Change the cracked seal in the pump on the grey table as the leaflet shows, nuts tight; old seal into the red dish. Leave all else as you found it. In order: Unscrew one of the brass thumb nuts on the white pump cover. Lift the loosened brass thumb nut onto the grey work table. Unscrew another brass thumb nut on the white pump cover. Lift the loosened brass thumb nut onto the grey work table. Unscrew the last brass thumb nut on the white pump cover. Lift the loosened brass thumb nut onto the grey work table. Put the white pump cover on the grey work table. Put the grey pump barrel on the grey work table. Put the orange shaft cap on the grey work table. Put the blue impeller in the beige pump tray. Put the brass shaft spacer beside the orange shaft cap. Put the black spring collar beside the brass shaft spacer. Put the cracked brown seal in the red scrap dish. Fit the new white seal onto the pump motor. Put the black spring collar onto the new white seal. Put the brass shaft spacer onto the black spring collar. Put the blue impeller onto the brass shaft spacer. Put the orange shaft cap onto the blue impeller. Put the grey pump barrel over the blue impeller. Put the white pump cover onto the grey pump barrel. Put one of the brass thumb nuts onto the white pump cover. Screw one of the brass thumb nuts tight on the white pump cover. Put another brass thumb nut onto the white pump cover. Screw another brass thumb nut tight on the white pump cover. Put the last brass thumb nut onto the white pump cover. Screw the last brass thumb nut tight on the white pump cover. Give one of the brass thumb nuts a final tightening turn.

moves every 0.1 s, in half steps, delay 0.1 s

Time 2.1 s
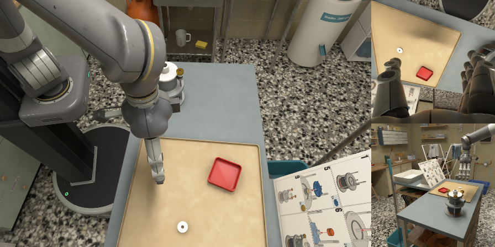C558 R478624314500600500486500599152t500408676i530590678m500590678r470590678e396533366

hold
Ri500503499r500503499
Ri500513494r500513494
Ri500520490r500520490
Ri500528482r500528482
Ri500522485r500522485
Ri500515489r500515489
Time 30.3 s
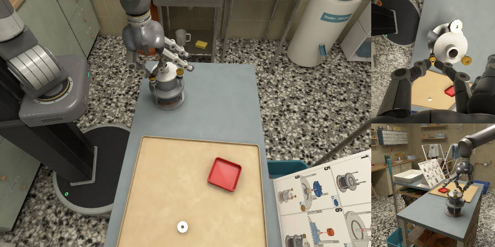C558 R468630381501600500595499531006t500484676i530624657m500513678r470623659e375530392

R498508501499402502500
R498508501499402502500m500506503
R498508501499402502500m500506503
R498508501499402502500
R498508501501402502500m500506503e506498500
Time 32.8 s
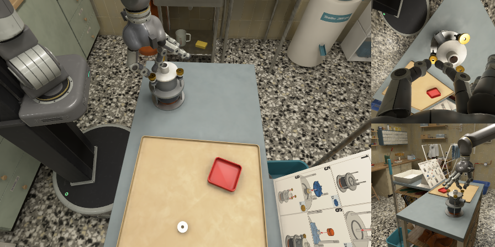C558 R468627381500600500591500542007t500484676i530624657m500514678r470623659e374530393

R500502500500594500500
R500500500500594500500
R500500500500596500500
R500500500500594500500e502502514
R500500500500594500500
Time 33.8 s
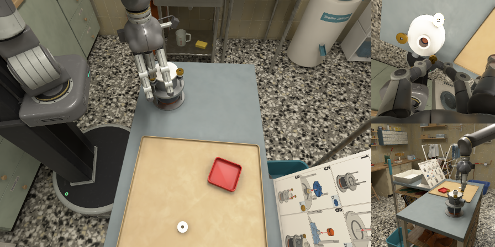C558 R468628381500600500522500403007t500484676i530624657m500514678r470623659e375530396

R499500498500598500500
R500500500500600500500
R500502500500600500500
R500506500500598500500e506504523
R500510500500600500500
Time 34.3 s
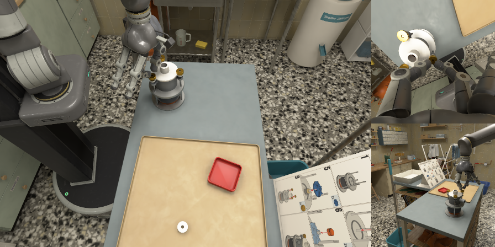C558 R468628381500600500432500427007t500484676i530624657m500514678r470623659e376531401

R500512500500600500500
R502510499500540500500
R502508499500452500500
R502508499499404498500e495494474
R502506499499394498500e494496479
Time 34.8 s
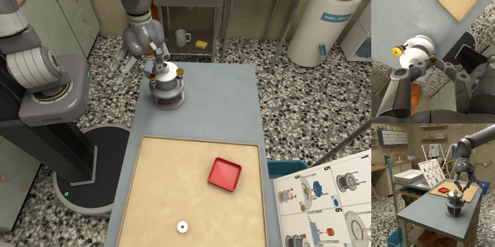C558 R468630381500600500416500445006t500484676i530624657m500513677r470623659e377531403

R502506501500396500500
R502506499500396500500
R502506499502396499500m500501502
R501506502502398499500m500502502
R502506501500400500500
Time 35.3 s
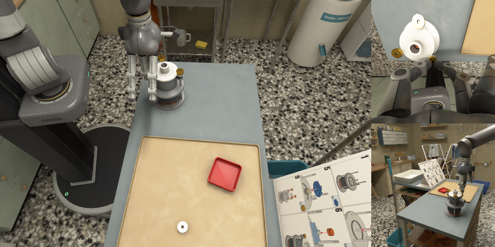C558 R468630381500600500509500400006t500484676i530624657m500513677r470623659e375530397

R501506502500402500500e502500491
R501506502501402502500m500503502
R501506502501400502500
R501508502502400501500
R501508502502402499500m500504503
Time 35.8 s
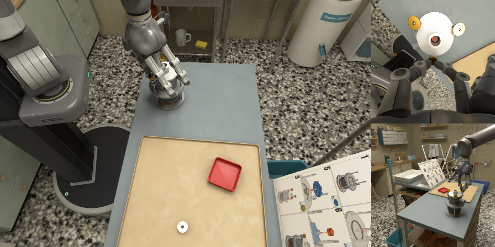C558 R468630381500600500586500448006t500484676i530624657m500513677r470623659e375530394

R499508502500402500500
R499506502501402502500
R498508501501400502500m500505503
R498508501501400502500
R498508501499402502500e505500496
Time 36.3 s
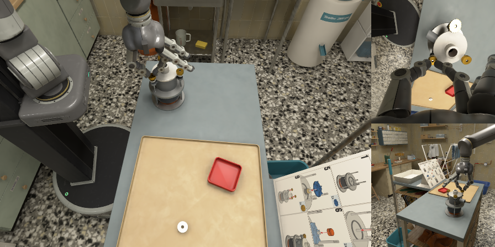C558 R468629381501600500592499539006t500484676i530624657m500513678r470623659e375529392

R498508501499402502500m500505502e506500498
R498508501501402502500
R498510501501400502500m500505502
R498508501499400502500
R498508501499402502500m500505502
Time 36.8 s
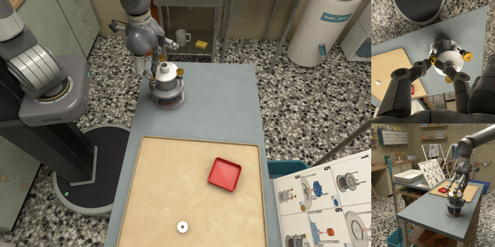C558 R468629381501600500523499597006t500484676i530624657m500513678r470623659e375529391

R498508501498402501500
R498508499498402501500m500506502
R498508499499402502500
R499508498499424502500
R498508499500462500500
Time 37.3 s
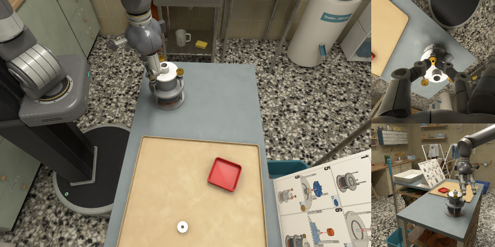C558 R468630381500600500445500584007t500484676i530624657m500514678r470623659e375529390

R498508499m500505503
hold
hold
R499498498t500491500m500515503
R498490499498506501500t500486500m500524502
R500492500498540501500m500520500
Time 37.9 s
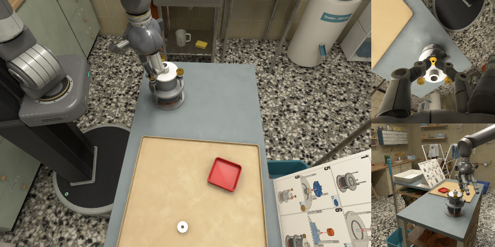C558 R468629381500600500439500579018t500480676i530624657m500521680r470623659e374529390

R500496500500578500500m500505498
R501500498500594500500t500496500m500496498e503500510
R499500498500596500500
R500500500500596500500
R500500500500596500500
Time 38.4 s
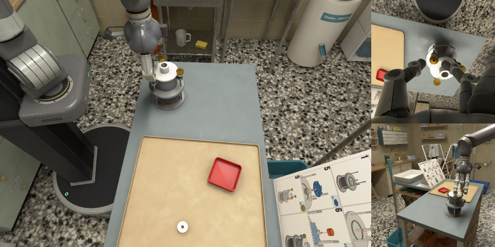C558 R468628381500600500502500600037t500470676i530624657m500530678r470623658e375529392

R500500500500596500500m500499500
R498500501500596500500
R500500500500596500500
R500500500502596499500
R500500500502596499500e499502513
